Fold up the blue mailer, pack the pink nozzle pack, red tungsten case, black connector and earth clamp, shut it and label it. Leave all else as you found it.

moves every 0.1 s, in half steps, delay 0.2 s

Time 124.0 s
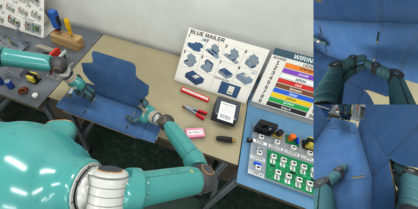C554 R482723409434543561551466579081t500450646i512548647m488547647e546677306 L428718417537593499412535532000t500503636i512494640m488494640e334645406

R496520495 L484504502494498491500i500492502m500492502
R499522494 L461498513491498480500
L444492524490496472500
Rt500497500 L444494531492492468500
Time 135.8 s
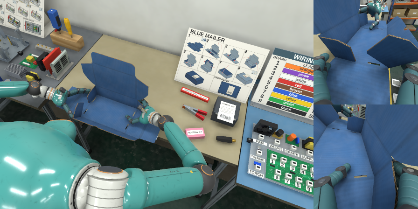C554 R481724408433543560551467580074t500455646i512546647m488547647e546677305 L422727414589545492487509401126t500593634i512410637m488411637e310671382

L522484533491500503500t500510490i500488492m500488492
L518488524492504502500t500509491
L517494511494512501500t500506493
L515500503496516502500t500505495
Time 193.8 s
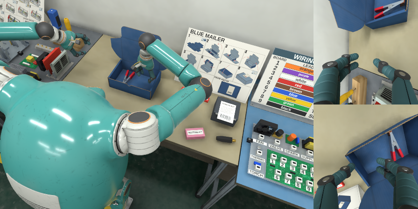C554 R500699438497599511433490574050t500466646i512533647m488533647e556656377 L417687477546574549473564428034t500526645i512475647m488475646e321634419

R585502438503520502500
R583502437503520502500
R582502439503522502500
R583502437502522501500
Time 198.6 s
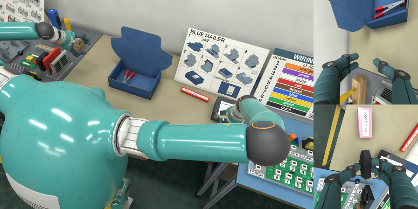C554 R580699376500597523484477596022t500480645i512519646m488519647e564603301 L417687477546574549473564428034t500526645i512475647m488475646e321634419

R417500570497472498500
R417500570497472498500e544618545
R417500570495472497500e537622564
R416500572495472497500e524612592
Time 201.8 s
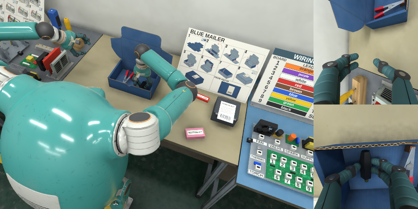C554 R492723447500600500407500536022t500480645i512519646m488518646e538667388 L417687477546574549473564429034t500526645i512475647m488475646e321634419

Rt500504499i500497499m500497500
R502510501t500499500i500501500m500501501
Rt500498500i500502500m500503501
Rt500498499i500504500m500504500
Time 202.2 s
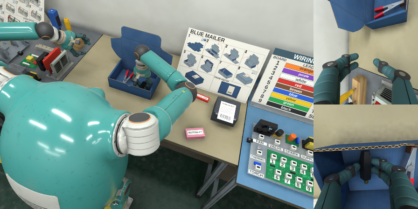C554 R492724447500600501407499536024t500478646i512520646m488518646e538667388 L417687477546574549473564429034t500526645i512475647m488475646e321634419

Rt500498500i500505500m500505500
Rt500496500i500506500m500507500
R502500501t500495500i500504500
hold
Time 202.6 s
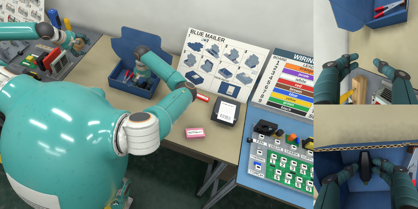C554 R492725447500600500407500536033t500474646i512524646m488524646e538668388 L417687477546574549473564428034t500526645i512475647m488475646e321634419

Rm500501500
Rt500497500
hold
Rt500498500
hold
Rt500499500
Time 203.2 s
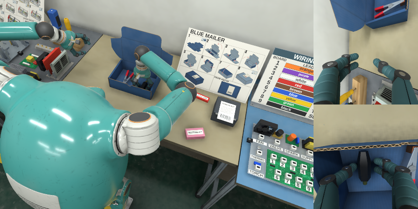C554 R492725447500600500407500536039t500470646i512527647m488527647e538667388 L417687477546574549473564429034t500526645i512475647m488475646e321634419

R500494500500502500500
R500458500500510500500t500500499e507476507
R502416501500522500500t500495500i500505500m500505500
R504398498500528500500t500487500i500514500m500513500
R508402491500528500500t500483500i500519500m500518500
R526426471500530500500t500487500i500515500m500515500e538456486
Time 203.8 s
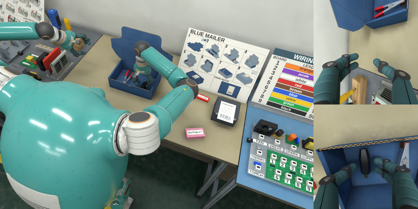C554 R492710447500600500412500548048t500466645i512531647m488531647e540660390 L417687477546574549473564429034t500526645i512475647m488475646e321634419

R547452449499532502500e560458463
R565478433497530501500e570478443
R569494426498528499500
R568504425498528499500
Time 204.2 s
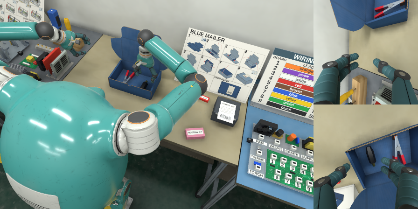C554 R499699439500600501424499565075t500454645i512545647m488545647e552653382 L417687477546574549473564429034t500526645i512475647m488475646e321634419

R569502426499526502500
R569502426499526502500
R569502426498526499500
R569502426498526499500
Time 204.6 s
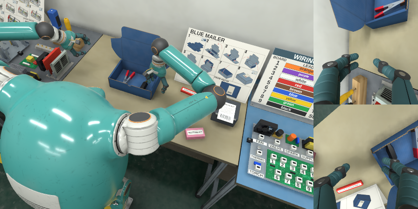C554 R515699423500600500438499579075t500453645i512546647m488546647e565653364 L417687477546574549473564429034t500526645i512475647m488475646e321634419

R569504426500526500500
R571504424500526500500
R571502424497528501500
R569502426497528501500
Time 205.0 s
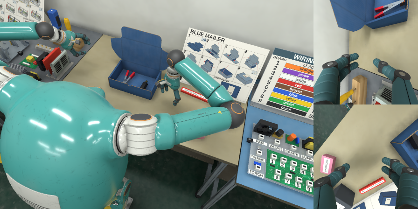C554 R530700407500600501455499589075t500453645i512546647m488546647e574648343 L417687477546574549473564429034t500526645i512475647m488475646e321634419

R569502426500526500500
R571502424500526500500
R569504426500526500500
R562522433498524499500
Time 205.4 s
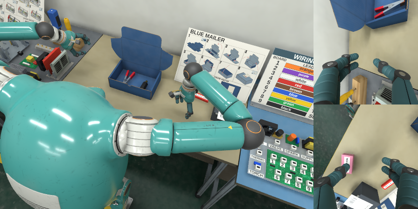C554 R547700388500600500477499597076t500453645i512546647m488546647e577635319 L417687477546574549473564429034t500526645i512475647m488475646e321634419

R553542444498520499500 L500500500
R534570465500512500500
R514584485
R500560496
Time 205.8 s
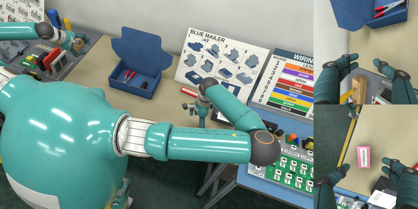C554 R558707377500600500491500600076t500453645i512546647m488546647e574625308 L417687477546574549473564429034t500526645i512475647m488475646e321634419

hold
R499500502
hold
R499504502
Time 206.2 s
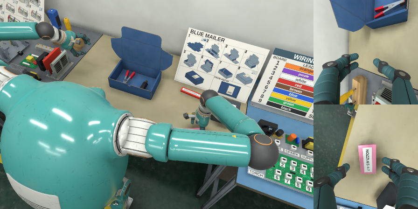C554 R558717376500600500492500600076t500453645i512546647m488546647e575630309 L417687477546574549473564429034t500526645i512475647m488475646e321634419

R497526505
R493546510498500499500t500504500i500496500m500496500
R495540508t500507500i500494500m500494500
R498520503t500505500i500496500m500496500
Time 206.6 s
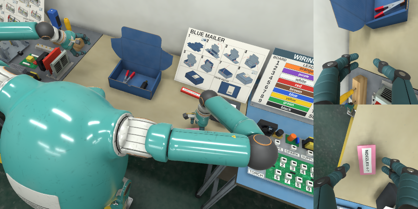C554 R558721377500600500492500600076t500453645i512546647m488546647e576636311 L417687477546574549473564429034t500526645i512475647m488475646e321634419

R500508500i500497500m500497500
Rt500505500i500495500m500495500
hold
Rt500505500i500495500m500495500
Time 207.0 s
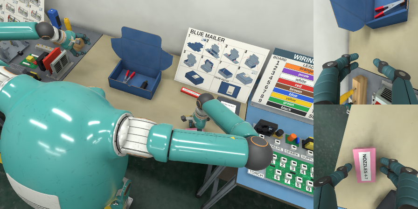C554 R557725378500600500492500600066t500458645i512541647m488541647e576638311 L417687477546574549473564429034t500526645i512475647m488475646e321634419

Rt500505500i500495500m500495500
Rt500505500i500495500m500495500
Rt500505500i500495500m500495500
Rt500505500i500495500m500495500
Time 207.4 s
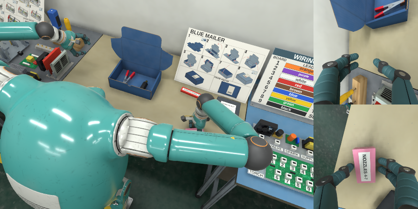C554 R557725378500600500492500600053t500465645i512535647m488535647e576638311 L417687477546574549473564429034t500526645i512475647m488475646e321634419

Rt500499500i500495500m500495500
Rt500499500i500495500m500495500
Rt500504499i500497499m500497499
Rt500513497i500494498m500494498
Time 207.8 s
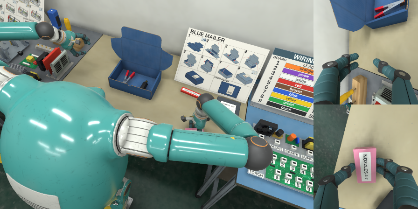C554 R557725378500600500492500600046t500466646i512530647m488530647e576638311 L417687477546574549473564429034t500526645i512475647m488475646e321634419

Rt500519495i500491497m500491497
Rt500518495i500489497m500489497
Ri500487497m500487497
Rt500516496
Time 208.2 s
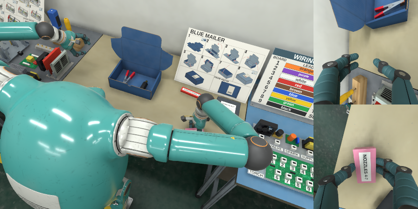C554 R557725378500600500492500600043t500470645i512530646m488530646e576638311 L417687477546574549473564429034t500526645i512475647m488475646e321634419

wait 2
R500484500
R500466500
R500434500500496500500
R499410502500490500500
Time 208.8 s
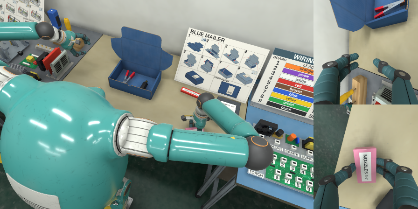C554 R557722378500600500492500600043t500470645i512530646m488530646e576636311 L417687477546574549473564429034t500526645i512475647m488475646e321634419

R493402510500480500500
R483410522499474502500
R461442546499472502500
R442476567499472502500
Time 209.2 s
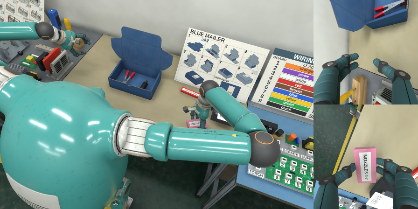C554 R555700381500600500476500597043t500470645i512530646m488530646e574626310 L417687477546574549473564429034t500526645i512475647m488475646e321634419

R435494579500472500500
R432500580500472500500
R430500579500474500500
R432500580500474500500
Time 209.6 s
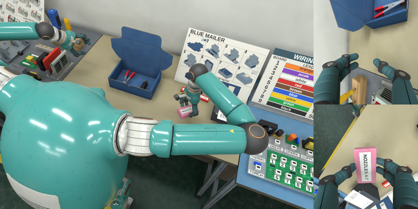C554 R542699395500600500458500591043t500470645i512530646m488530646e577643329 L417687477546574549472564428034t500526645i512475647m488475646e321634419

R433500578500474500500
R433502578502474501500
R433502578502474501500
R431500577500474500500
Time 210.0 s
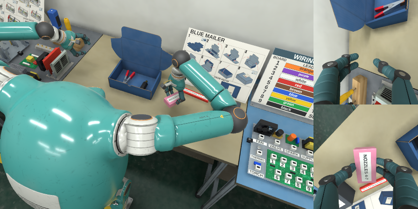C554 R527699413500600500441500581043t500470645i512530646m488530646e571653353 L417687477546574549472564428034t500526645i512475647m488475646e321634419

R431500577500474500500
R433500578503474499500
R433500578503474499500
R433500578502474501500
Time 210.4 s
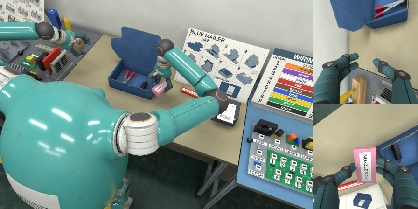C554 R513699429500600499426500568043t500470645i512530646m488530646e559655373 L417687477546574549473564428034t500526645i512475647m488475646e321634419

R433500578500474500500
R434500576500474500500
R434500576502474501500
R435502575502474501500
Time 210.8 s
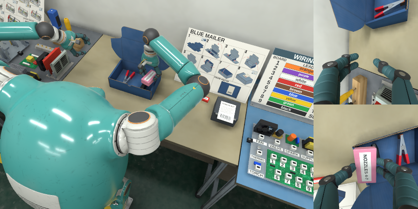C554 R496699448500600499413501550043t500470645i512530646m488530646e543654389 L417687477546574549473564428034t500526645i512475647m488475646e321634419

R442518567503478499500
R454532553503482499500
R476524530
R493508510
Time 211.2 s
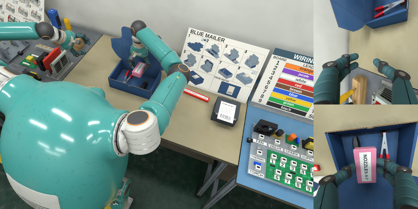C554 R485703461500600499407501536043t500470645i512530646m488530646e527653399 L417687477546574549473564428034t500526645i512475647m488475646e321634419

hold
hold
R500524496502498501500
R502548494e507520493
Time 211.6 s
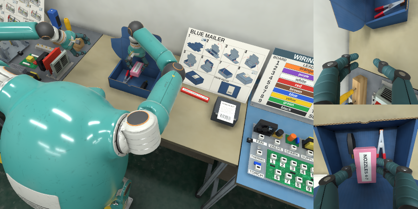C554 R484704462500600500407500536043t500470645i512530646m488530646e525653400 L417687477546574549473564429034t500526645i512475647m488475646e321634419

R502558494
R501554498
R499558497
R500552500
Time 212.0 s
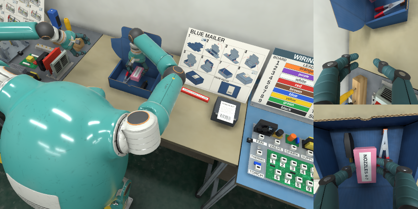C554 R484715461500600500406500535043t500470645i512530646m488530646e526658398 L417687477546574549473564429034t500526645i512475647m488475646e321634419

R500536500
R500520500
R500512500
R498512499t500512497i500490498m500491498
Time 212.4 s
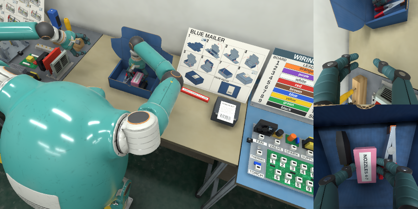C554 R485723461500600500406500535043t500470645i512530646m488530646e524662397 L417687477546574549473564429034t500526645i512475647m488475646e321634419

R498510499t500504499i500497499m500497499
Rt500499500i500501500m500501500
Rt500498500i500503500m500503500
Rt500497500i500504500m500504500
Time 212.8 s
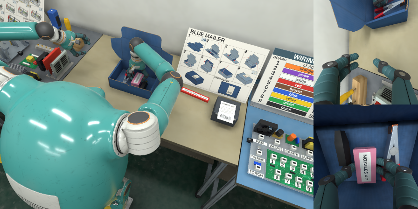C554 R484724461500600501406499535044t500469645i512530646m488530646e524663397 L417687477546574549473564429034t500526645i512475647m488475646e321634419

hold
hold
Rt500498500m500503501
Rt500498500
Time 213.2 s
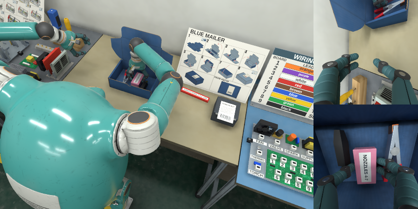C554 R484724461500600500406499535049t500467645i512534646m488532646e524663397 L417687477546574549473564428034t500526645i512475647m488475646e321634419

Rt500497500m500504501
hold
hold
Rt500498501m500503500
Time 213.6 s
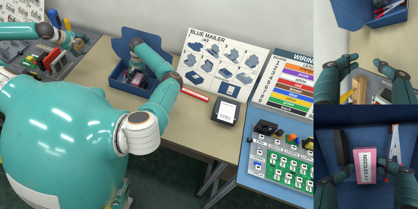C554 R484725461500600500406499535051t500466645i512534646m488533646e524663397 L417687477546574549473564429034t500526645i512475647m488475646e321634419

R498496499498502499500
R499464497498516499500m500503500
R498428496500530500500t500496500i500503500m500505500
R499412494500536500500t500497500m500502500
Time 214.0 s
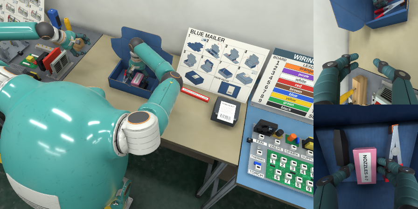C554 R484719461500600500409500542054t500464646i512534646m488536646e524662398 L417687477546574549473564428034t500526645i512475647m488475646e321634419

R502414494500538500500t500498500
R512426489500538500500m500499500e522466500
R527442484500538500500e532474492
R547466478500538500500e544488481
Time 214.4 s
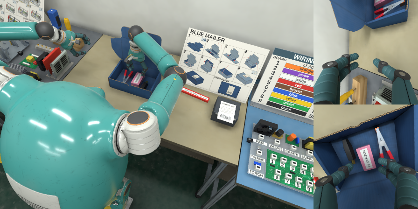C554 R486702459500600501425500566058t500462645i512537646m488538646e528654398 L417687477546574549473564429034t500526645i512475647m488475646e321634419

R563484472498538499500e553500473
R574494467498538499500
R579500466500538500500
R581500467500538500500
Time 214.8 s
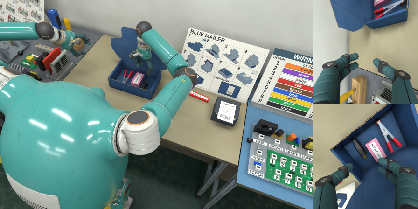C554 R500699452500600500447500585058t500462645i512537646m488537646e540654392 L417687477546574549473564428034t500526645i512475647m488475646e321634419

R582504465499538502500
R582502465499538502500
R582502465498538499500
R582502465498538499500
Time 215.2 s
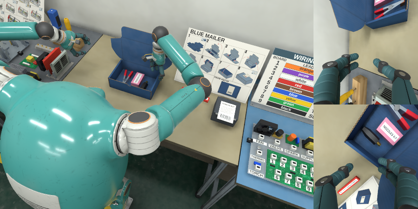C554 R516699446499600501470499595058t500462645i512537646m488537646e552656381 L417687477546574549473564429034t500526645i512475647m488475646e321634419

R581504467500538500500
R582504469500536500500
R582502472498536499500
R584502481498538499500
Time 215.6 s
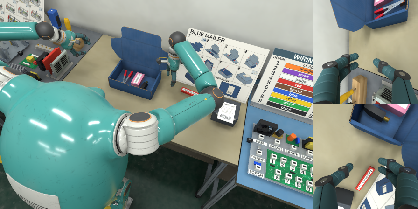C554 R534699439499600501498499600058t500462645i512537646m488537646e561656370 L417687477546574549473564429034t500526645i512475647m488475646e321634419

R585504493500538500500e518486471
R586506503500538500500
R583506511501538498500
R576524511499534497500
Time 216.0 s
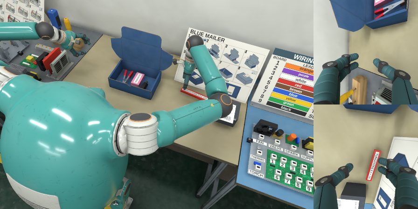C554 R552700437499600500526500596058t500462645i512537646m488537646e565654364 L417687477546574549473564429034t500526645i512475647m488475646e321634419

R562540511499528497500
R536572507
R513588501501504498500
R503562499
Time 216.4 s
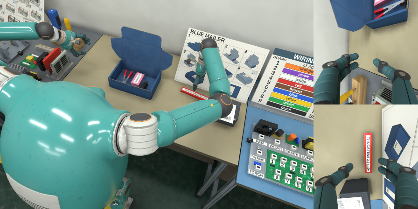C554 R565709439500600500545500589058t500462645i512537646m488537646e564656364 L417687477546574549473564429034t500526645i512475647m488475646e321634419

R502520501
hold
R498500499
R497502501t500504500i500496500m500496500
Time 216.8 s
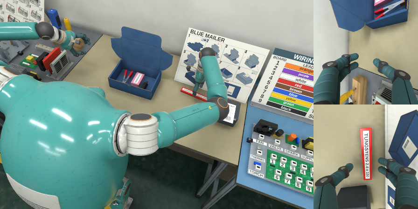C554 R566717439500600500545500589058t500462645i512537646m488537646e564660364 L417687477546574549473564429034t500526645i512475647m488475646e321634419

R496516507500502500500t500505500i500495500m500495500
R492530512t500501500i500500501m500499500
R495538508t500505499i500496500m500496500
R498538503t500503500
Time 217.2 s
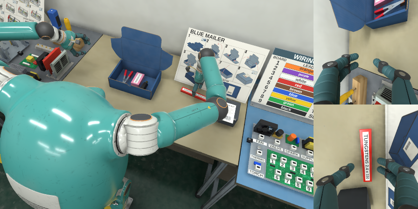C554 R564721441500600500546500589052t500465645i512534647m488534646e562662365 L417687477546574549473564428034t500526645i512475647m488475646e321634419

R500530500t500505500i500495500m500495500
R500518500t500504500i500495500m500495500
Rt500505500i500495500m500495500
R500502500t500503500i500498500m500498500
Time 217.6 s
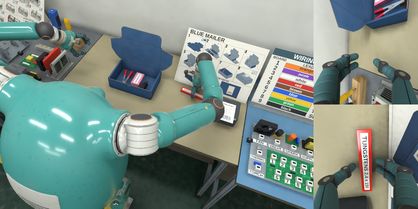C554 R564727441500600500546500589043t500469645i512530646m488530647e561665366 L417687477546574549473564429034t500526645i512475647m488475646e321634419

Rt500508498i500494499m500494499
Rt500504500i500495500m500495500
Rt500504500
Rt500502501i500496500m500496500
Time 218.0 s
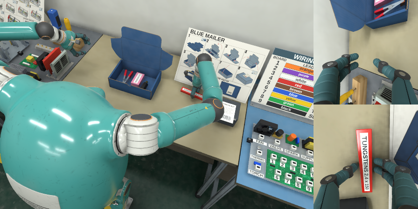C554 R564727441500600500546500589030t500476645i512524646m488524646e561665366 L417687477546574549473564429034t500526645i512475647m488475646e321634419

Rt500503500i500496500m500496500
Rt500499500i500496500m500496500
Rt500503499i500498499m500498499
Rt500509497i500494498m500494498
Rt500516495i500490497m500490497
Rt500516495i500489497m500489497
Ri500488497m500488497
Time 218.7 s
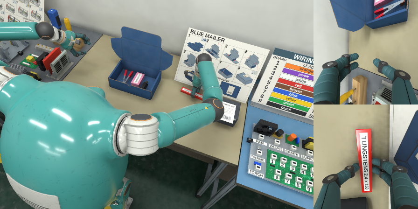C554 R564727441500600500546500589026t500478645i512521646m488521646e561665366 L417687477546574549473564429034t500526645i512475647m488475646e321634419

Ri500488496m500488496
hold
hold
R500486500
R500466500
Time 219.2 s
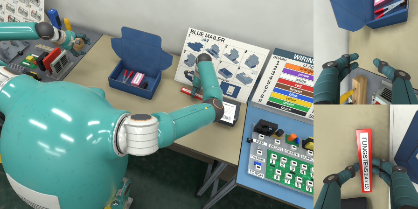C554 R564727441500600500546500589025t500479645i512520646m488520646e561665366 L417687477546574549473564429034t500526645i512475647m488475646e321634419

R501434503
R499412502499500502500
R492402502499498502500e512452503
R479408503500496500500
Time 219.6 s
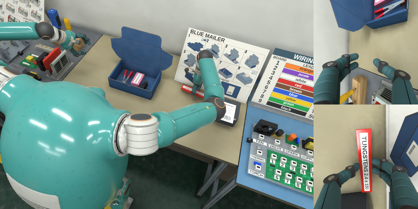C554 R565717441500600500546500589025t500479645i512520646m488520646e563659366 L417687477546574549473564429034t500526645i512475647m488475646e321634419

R449434505500496500500
R419460507500496500500
R404480509499496502500
R401486510499496502500
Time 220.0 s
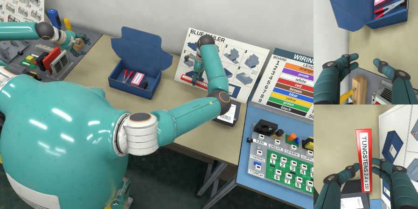C554 R557700442500600500544500590025t500479645i512520646m488520646e563654368 L417687477546574549473564429034t500526645i512475647m488475646e321634419

R400490511500496500500e477500532
R401492512e477486535
R403496518500496500500e471486541
R403502521e461500546
